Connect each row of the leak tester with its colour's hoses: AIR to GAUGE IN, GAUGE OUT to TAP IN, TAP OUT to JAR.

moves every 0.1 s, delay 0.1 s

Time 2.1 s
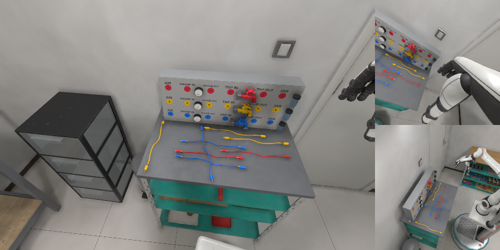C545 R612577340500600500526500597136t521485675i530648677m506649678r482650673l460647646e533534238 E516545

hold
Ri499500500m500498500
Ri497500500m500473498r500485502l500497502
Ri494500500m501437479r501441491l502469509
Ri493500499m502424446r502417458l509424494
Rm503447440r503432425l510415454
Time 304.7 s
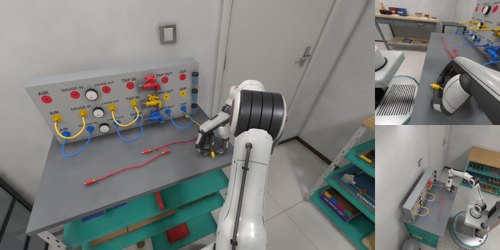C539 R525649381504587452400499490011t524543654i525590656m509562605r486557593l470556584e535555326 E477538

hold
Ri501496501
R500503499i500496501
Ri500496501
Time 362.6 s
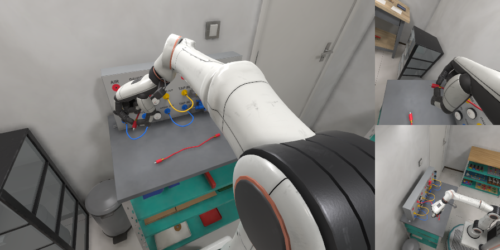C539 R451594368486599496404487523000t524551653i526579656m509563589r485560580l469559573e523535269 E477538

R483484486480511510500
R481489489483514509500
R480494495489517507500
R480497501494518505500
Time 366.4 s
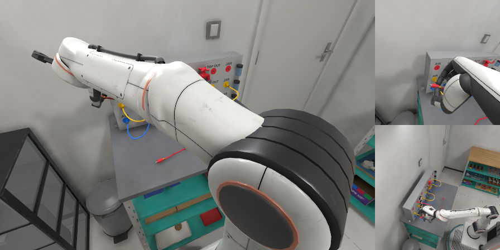C539 R419586394464590526532486594000t524551653i526579656m509563589r485560580l469559573e514536279 E477538

R502505521501527500500
R505505522502526499500
R508506523503526497500
R509507523505525495500
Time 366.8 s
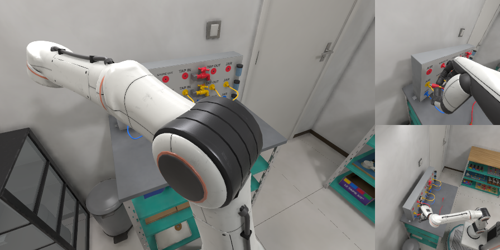C539 R421588404478589540566483574000t524551653i526579656m509563589r485560580l469559573e498540290 E477538

R509508521507522493500
R507510518509519491500
R505509514509515491500
R503508511508511492500
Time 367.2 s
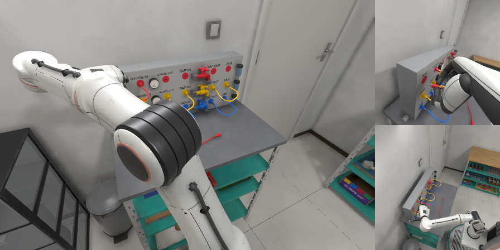C539 R425591413501585553582469548000t524551653i526579656m509563589r485560580l469559573e484549300 E477538

R503505508506508494500
R503504505504505495500
R503502503502503497500
hold
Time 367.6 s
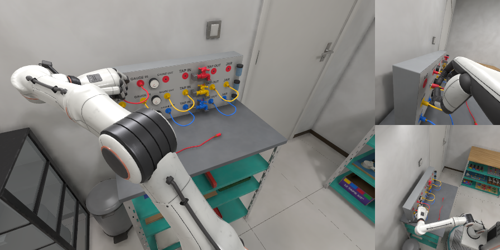C539 R426592416513580559583459537000t524551653i526579656m509563589r485560580l469559573e478554303 E477538

hold
hold
hold
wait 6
R499498503501502500500t503519491i504482489r500501500
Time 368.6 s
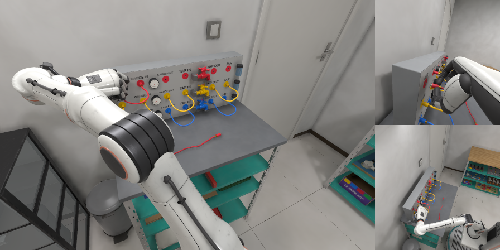C539 R426593417514579559583458537000t524551653i526579656m509563589r485560580l469559573e478554303 E477538

R497499507502503500500t504525487i505477485
R497500508i505476485
R499499506501501500500t504525487r500501499
R500498503
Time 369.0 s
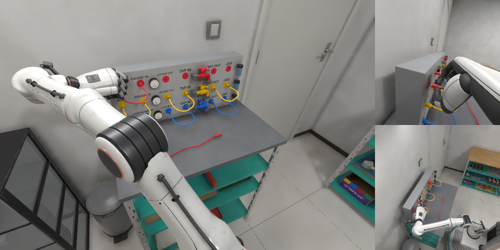C539 R425593420516578560584457533000t524552653i526579656m509563589r486561580l469559573e474558306 E477538

R500499503
R501499502501501501500
R501499502
R499500502501502501500
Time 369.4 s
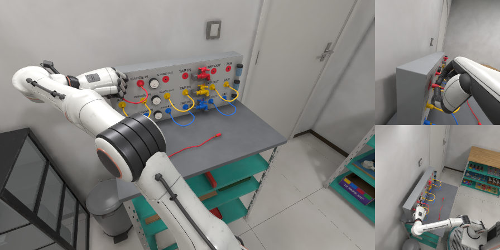C539 R424593421516578561585458532000t524552653i526579656m509563589r486561580l469559573e473559307 E477538

R498500501501503501500
R498501501501503500500
R500500502501502500500
hold
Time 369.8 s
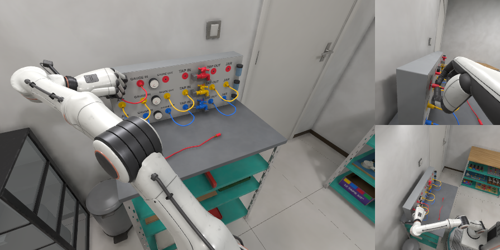C539 R424593421518577561586458528000t524552653i526579656m509563589r486561580l469559573e471562309 E477538

hold
hold
hold
R500499504499499500500
R499499505
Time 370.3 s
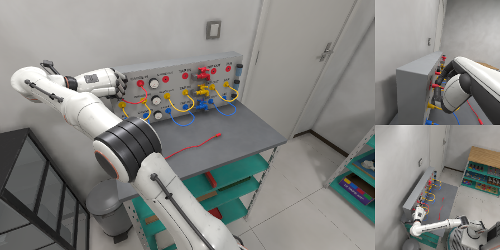C539 R424593422517577561586458528000t523552653i526579656m509563589r486561580l469559573e471562309 E477538

R498500506500500500500
R497500507501501500500
R497502508501502500500
R498503509
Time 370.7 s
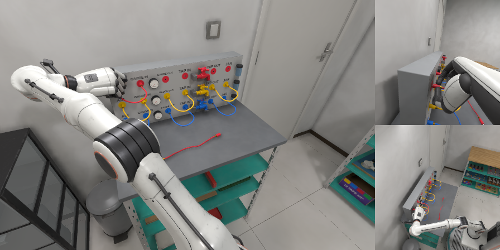C539 R423592423518577562587459526000t521553653i526579656m509563589r486561580l469559573e469565311 E477538

R499501509498497498500
R500500506497494498500
hold
R500500505
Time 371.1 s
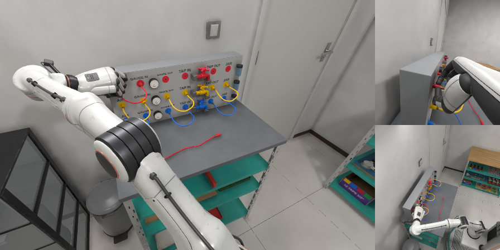C539 R423592424516578561586458530000t521553653i526579656m509563589r486561580l469559573e470563310 E477538

hold
hold
R501500502499499499500t504515493i503485492
R503500499498498498500t501503499i501497499
R503500498498498499500t499499500i499500500
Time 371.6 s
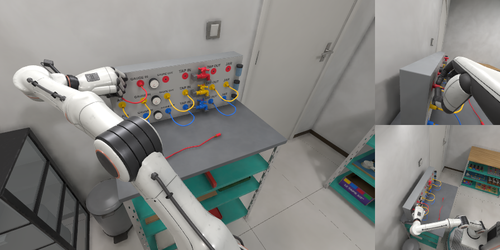C539 R423592423516578561585457532000t522552654i527579656m509563589r486561580l469559573e472561309 E477538

Rt499499500i499501500
Rt499499499i499502499
Rt500499499i500502500
hold
R502498499
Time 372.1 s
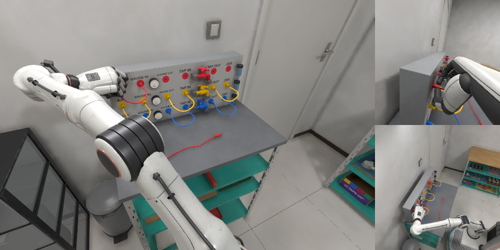C539 R423593423516578560584458533002t521549653i526582656m509563589r486561580l469559573e472561308 E477538

R501493495
R500487489t499500500
R500476481m500500501r500500501l500500501
R500467477t501498501i499504500m500499507r500500504l500500504
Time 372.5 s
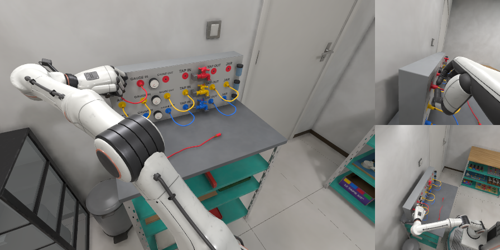C539 R423589420516578560584458533003t521549653i526582656m509563589r486561580l469559573e473559306 E477538

R501459484t503495501i499507500m500499508r500499506l500499505
R501459494m500500509r500498505l501497508
R502474500m500500508r500495506
Rm499499507r500497506l500499503
